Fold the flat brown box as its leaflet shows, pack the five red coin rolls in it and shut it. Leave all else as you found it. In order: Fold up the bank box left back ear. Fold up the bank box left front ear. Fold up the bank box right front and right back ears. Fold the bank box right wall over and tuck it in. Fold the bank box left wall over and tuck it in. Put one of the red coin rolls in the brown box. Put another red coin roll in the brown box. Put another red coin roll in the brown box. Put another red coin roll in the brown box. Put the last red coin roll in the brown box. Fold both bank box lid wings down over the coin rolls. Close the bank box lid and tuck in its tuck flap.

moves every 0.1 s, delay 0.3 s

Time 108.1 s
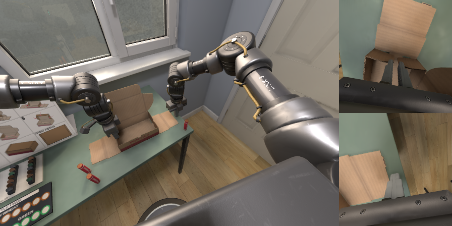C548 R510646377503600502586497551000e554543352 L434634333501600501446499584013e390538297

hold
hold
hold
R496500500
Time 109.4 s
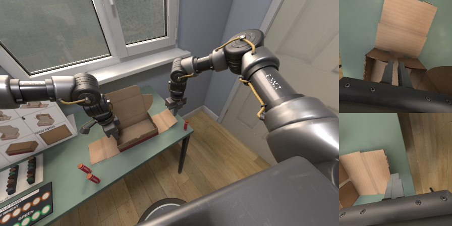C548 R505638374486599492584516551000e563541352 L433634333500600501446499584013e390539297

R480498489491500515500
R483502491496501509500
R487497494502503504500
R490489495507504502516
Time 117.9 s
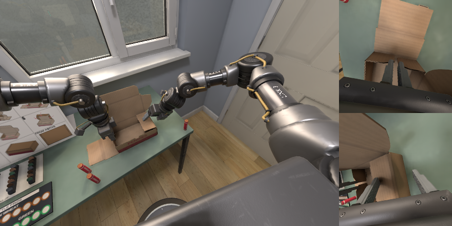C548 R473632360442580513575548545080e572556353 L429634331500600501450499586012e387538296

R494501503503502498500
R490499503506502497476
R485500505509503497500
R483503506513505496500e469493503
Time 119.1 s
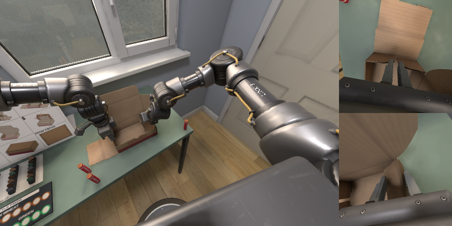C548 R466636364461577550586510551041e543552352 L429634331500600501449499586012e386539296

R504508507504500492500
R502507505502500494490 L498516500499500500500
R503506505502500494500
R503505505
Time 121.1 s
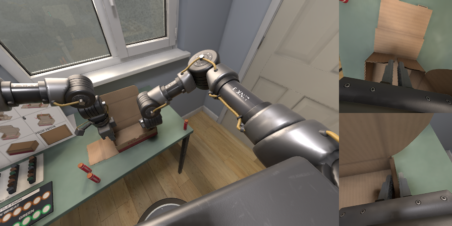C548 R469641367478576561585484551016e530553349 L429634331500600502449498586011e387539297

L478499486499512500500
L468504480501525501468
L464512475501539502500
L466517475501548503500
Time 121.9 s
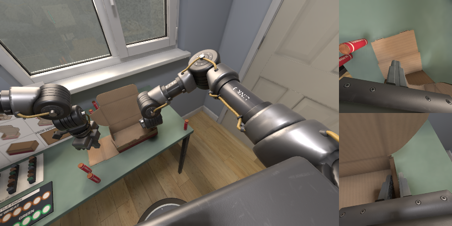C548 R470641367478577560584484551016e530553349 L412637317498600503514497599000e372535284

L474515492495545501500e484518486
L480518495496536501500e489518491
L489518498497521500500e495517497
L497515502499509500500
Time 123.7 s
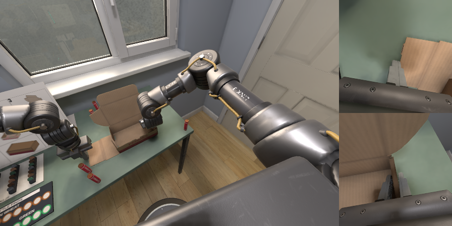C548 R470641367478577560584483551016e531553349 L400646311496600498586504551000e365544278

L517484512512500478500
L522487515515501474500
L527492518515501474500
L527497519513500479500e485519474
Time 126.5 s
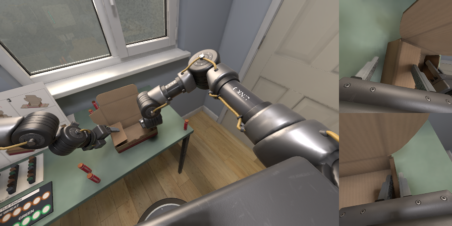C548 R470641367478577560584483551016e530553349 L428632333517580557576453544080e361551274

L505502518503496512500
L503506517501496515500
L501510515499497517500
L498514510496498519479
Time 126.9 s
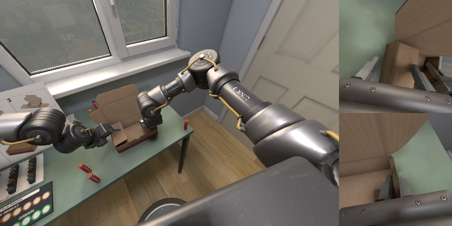C548 R470641367478577560584483551016e530553349 L429631336508580559579458546080e370548283

L496515507494498519487
L496517504492499517500
L497518504492500515490e542500521
L496516502492500512492e537496516
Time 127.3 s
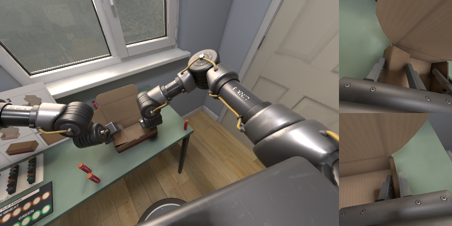C548 R470641367478577560584483551016e530553349 L429634339487581558585479549046e389544298

L498514502494500509490e534495513
L495511501495500507500e520497507
L493507500496500505477
L494506500496500504500
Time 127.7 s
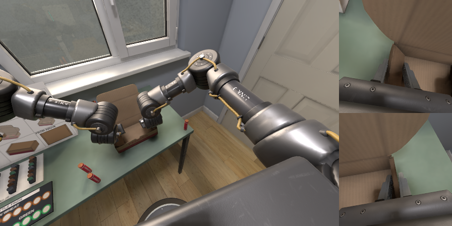C548 R470641367478577560584483551016e530553349 L428639339470582549586501551036e405542305

L495506502496500504500
L494505502496500504500
L495505502497500503495
L495507502
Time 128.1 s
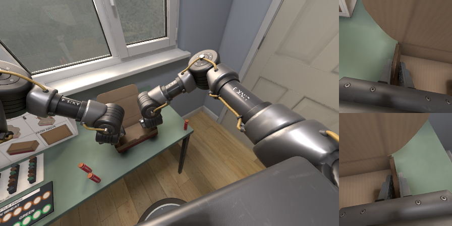C548 R470641367479577560584483551016e530553349 L426640338464581546586509551018e408542307

L495509502
L495514502
L496519502
L497520502
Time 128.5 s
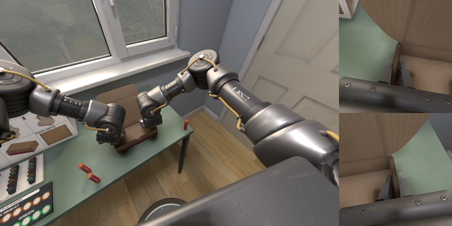C548 R470641367478577560584483551016e530553349 L425640338463581545586512550016e408542307

L497518503
L497516503498501502500
L496515503498501504500
L496514503498501504500
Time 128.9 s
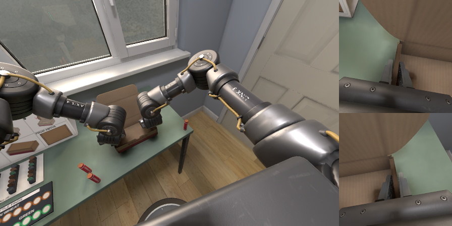C548 R469641367478577560584483551016e530554349 L424642338462581544585512551015e408544307

L496514503498501504500
hold
L496513503499500503500
hold
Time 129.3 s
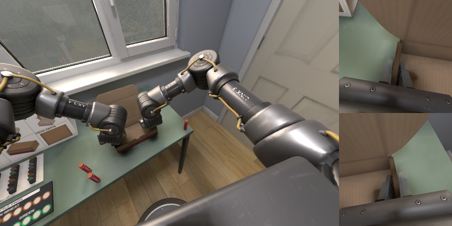C548 R469641367478577560584483551016e530553349 L424643338461581543585515550015e409544308

hold
R501514504 L497512503
R501512504502501500500 L497510503500500502500
R501508504501500500500 L500506503500500501500
R503504504 L503503503
R508502507e505496502 L508501506500501501500e515494503
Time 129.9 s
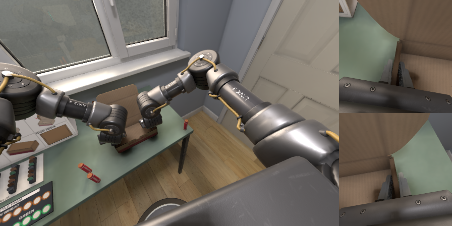C548 R470641367478577560584483551016e530553349 L424643338460581542585516550016e409544307

R513501510 L514500509500501501500e524488505
R518501512501499499500 L519500511e528492506
R519501512 L520500510
R515502510501500499500 L516500509
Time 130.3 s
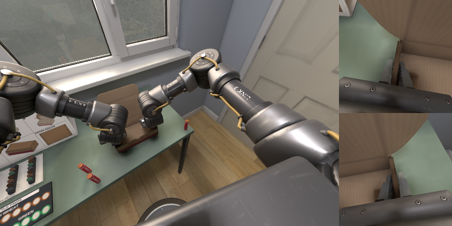C548 R472641367478577560585485551016e534551349 L427642338461582542585514550015e414541307

R510502506 L510501506
hold
R502502501 L502501501
hold
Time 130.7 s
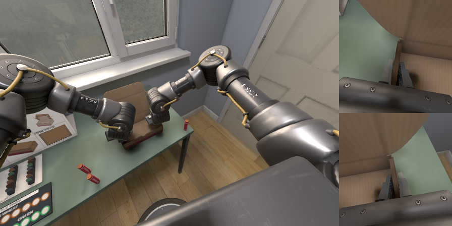C548 R478641371477577560584485551015e541551350 L433642341461582543585515550015e419541308

L501501500
hold
R499502502500500500500 L500500501500500500500
R498501503499500502500 L499499503502500498500
R496498505497500504510 L498495505503499495507
R495494505495499506507 L498489505503499492500
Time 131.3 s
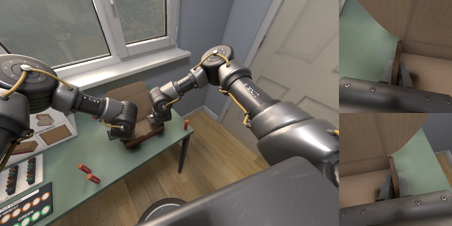C548 R479641371477577559585486551015e542551351 L434642342462582543586514550015e420541308

R497482501491499505514 L500477501500498490515
R503469491486500500500 L505464492495499490500
R511459483482502495500e508459497 L506456482490497488500e474459482
R520459478478506491500e505457495 L503458472486493487500
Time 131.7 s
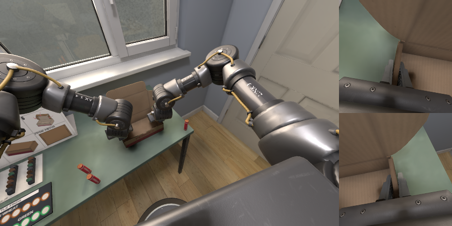C548 R477639373471579555585494552021e549549352 L433639343468583545586504551024e411537305

R529467479475513490500e507465495 L493468464483486484500
R538479482473521491500 L482482458481478482500
R544490485472526491500e516483497 L474492455480473479500
R548497487471530492500e520490498 L470498452480470477500
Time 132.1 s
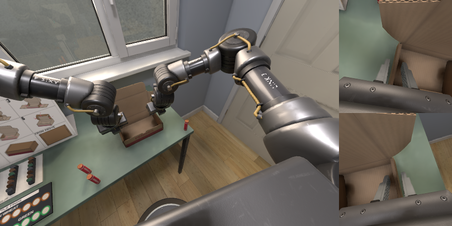C548 R483624366479592534588502548028e552534351 L435623336481593531582498557028e399522297

R547499488470532495504e528500500 L469500452483468475504
R543501490470532499500 L470502456486468474500
R540502492470531504508 L471504461489469471508
R536504494470530507500 L473505465492470470500
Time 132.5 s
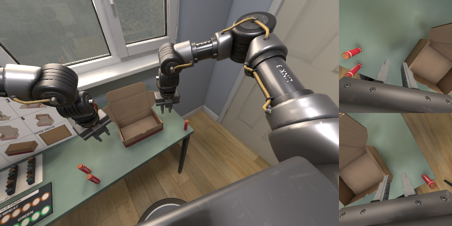C548 R500620360496600500599504513028e561530350 L425619318503600503554496584028e374525280

R534504495470530509506 L473504468495470470506
R530503496472529509500 L475503470496471472500
R526503496477525508500 L479503475497477477500
R519502498484518506500 L485502483498484484500
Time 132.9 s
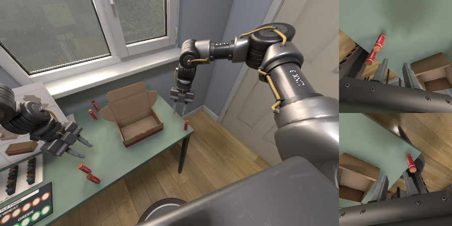C548 R515621357482592464595506468042e580540349 L414620303542591500512495599042e349540248

R512502499490510504500 L492501492499491491500
L497501497499496496500
R501501500
hold
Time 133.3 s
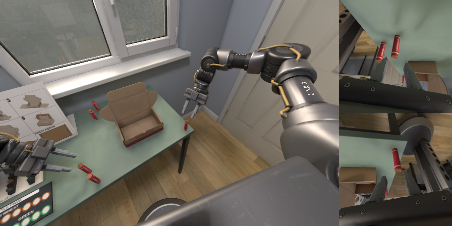C548 R525621357459575448579501439042e593549347 L406621294565575513481499598042e343549226

hold
hold
hold
hold
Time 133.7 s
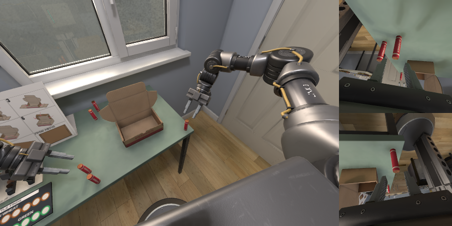C548 R525622356458574447579500438042e594549346 L406621293566574513480500598042e343549225

R501500499
L501500499
hold
hold
hold
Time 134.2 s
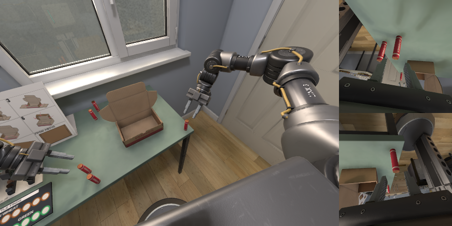C548 R526622356459574447579500438042e594549346 L406621293566574513480500598042e343549226

L503506501
L508513501500500500493
L512521502e500506512
L513524502e501506514
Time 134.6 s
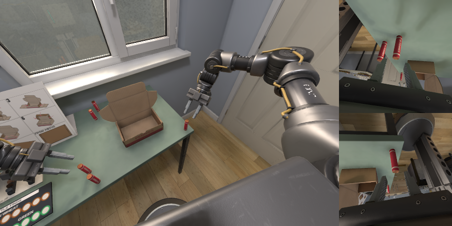C548 R526622356459574447579500438042e594549346 L406622293566574513480500598042e343550226

L511522502
L508516501
L504509501
hold
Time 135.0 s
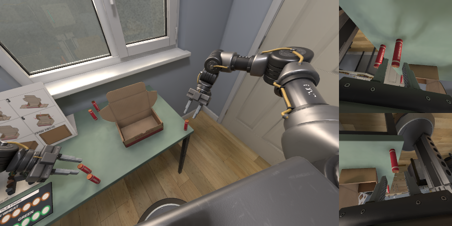C548 R526622356459574447579500438042e594549346 L411632294566574513480500598035e344552231

hold
L500499500500500500490
hold
hold
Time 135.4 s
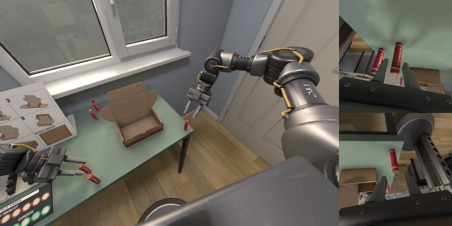C548 R526622356459574447579500438042e594549346 L412633294566574513480500598035e344554232

hold
L501500500500500500491
hold
hold
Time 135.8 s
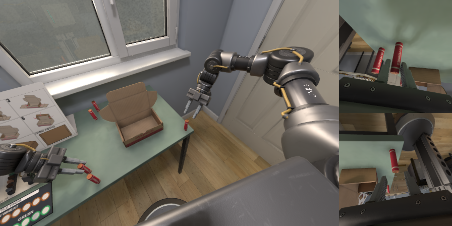C548 R526622356459574447579500438042e594549346 L412633294566574513480500598025e344553232

hold
L499494499500500500497
L497485499
L495470500
L496460501500502502500
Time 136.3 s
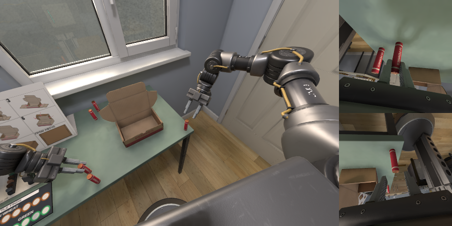C548 R526622356459574447579500438042e594549346 L412632294566574513480500598019e344553232

L504458508501508507500
L514465517502514513500
L528477530503522521500e525460574
L539489539504527527500e546453598
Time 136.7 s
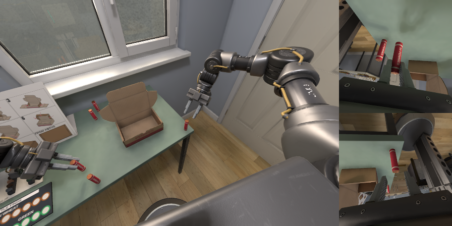C548 R526621356459574447579500438042e594549347 L411619295563577511484499599019e344547231

L545496544505531531500e567452607
R501500500 L547498545506531531500e584457599
L547500546508530529500e593464584
L545504546511528526500e594475566
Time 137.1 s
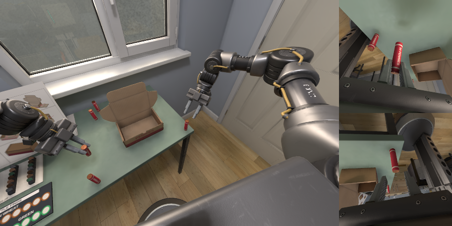C548 R526622356459574447579500438042e594549346 L424613309535594498520495598019e360530265

L545508548515528523500e591485551
L544510549517527521500e585494539
L543511549518526519500e580500529
L540510546517524517500e572504521
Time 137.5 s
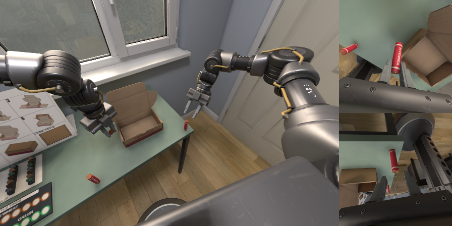C548 R525621356459574447579500438042e594549346 L442614328498600505559497581019e397519294

L531508535513519513500
L521505524509513509500
L509502512505506504500
hold
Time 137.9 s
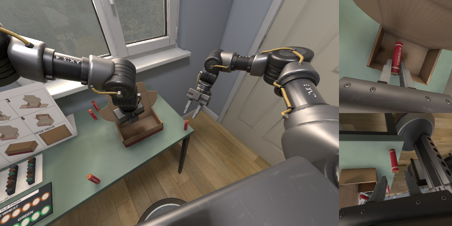C548 R525622356458574447579500438042e594549346 L458618346480594529582499557019e425520303

hold
hold
hold
R499504497 L500509501500500499500
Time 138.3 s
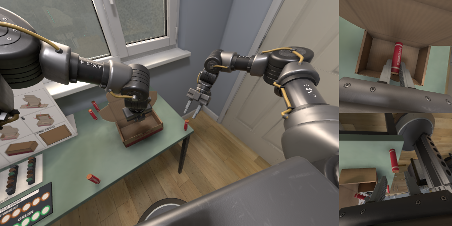C548 R526621356459574447579500438042e594549346 L461619349479591534585500552019e430521304

R498509495500501500495 L499520501499500499500
R496515492 L498533502497500498500
R495518491500500500490 L498539503496500498500
R494518491500500500500 L499538501495500497500
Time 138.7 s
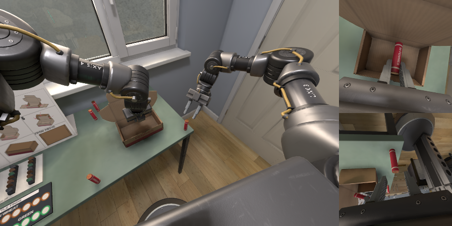C548 R525623355458574448579500438042e595550346 L461623349480592534585500552019e429524306

R495516493 L501530498495500496500
R496513495 L502522495494500496500
R497511495 L503518494493500496500
R497507497 L503515495493500496500
